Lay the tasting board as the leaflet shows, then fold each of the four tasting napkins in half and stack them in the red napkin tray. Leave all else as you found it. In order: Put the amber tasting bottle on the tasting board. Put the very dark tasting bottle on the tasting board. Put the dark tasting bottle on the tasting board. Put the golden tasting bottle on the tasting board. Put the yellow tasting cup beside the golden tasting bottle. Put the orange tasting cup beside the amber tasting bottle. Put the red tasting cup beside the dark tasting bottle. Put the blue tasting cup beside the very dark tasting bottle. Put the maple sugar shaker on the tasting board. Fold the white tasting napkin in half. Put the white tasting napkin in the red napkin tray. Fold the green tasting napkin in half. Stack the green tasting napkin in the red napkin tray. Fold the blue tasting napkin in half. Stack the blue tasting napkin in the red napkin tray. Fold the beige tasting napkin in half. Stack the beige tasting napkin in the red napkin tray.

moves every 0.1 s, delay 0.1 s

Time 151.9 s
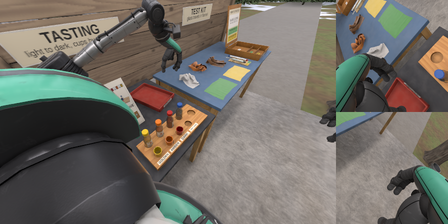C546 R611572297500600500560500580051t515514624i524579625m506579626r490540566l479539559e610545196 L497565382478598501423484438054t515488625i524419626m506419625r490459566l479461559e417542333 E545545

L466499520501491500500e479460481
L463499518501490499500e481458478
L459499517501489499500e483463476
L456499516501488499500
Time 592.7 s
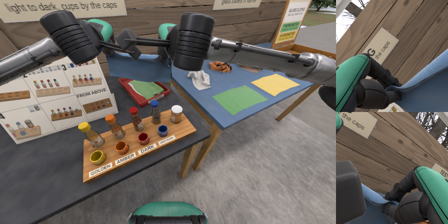C547 R494540351483579559496439579000t516537625i524548625m507546625r490543556l478542551e588532293 L447541360470575559495561421000t516462626i524449626m507450625r490457556l478458551e386542275 E500538

B533484486
B530486487
B525488489
B519491492
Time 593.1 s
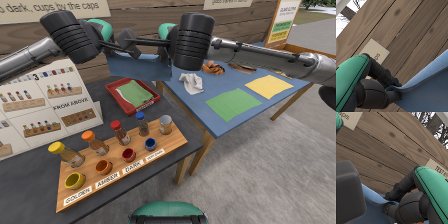C547 R494541351483579559496440580000t516537625i524548625m507546625r490543556l478542551e588532292 L447541360470575559495561421000t516462626i524449626m507450625r490457556l478458551e385541275 E500538

B512494495
hold
hold
hold
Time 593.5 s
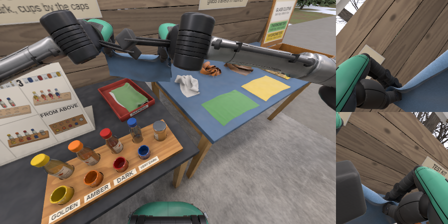C547 R494541351483579559496440580000t516537625i524548625m507546625r490543556l478542551e587532292 L447541360470575559495561421000t516462626i524449626m507450625r490457556l478458551e385541274 E500538

hold
hold
hold
R495499497496502502500 L497499501496502502500
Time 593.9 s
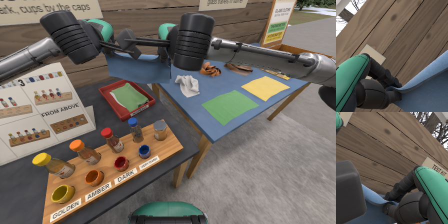C547 R494540351483579559496439579000t516537625i524548625m507546625r490543556l478542551e588532293 L447541360470575559495561421000t516462626i524449626m507450625r490457556l478458551e386542275 E500538

R488499494492504504500 L492499502493505504500
R482499493488506505500 L488499504489507506500
R478500493486508506500 L486500506486508508500
R477500493485508507500 L485501508486509508500
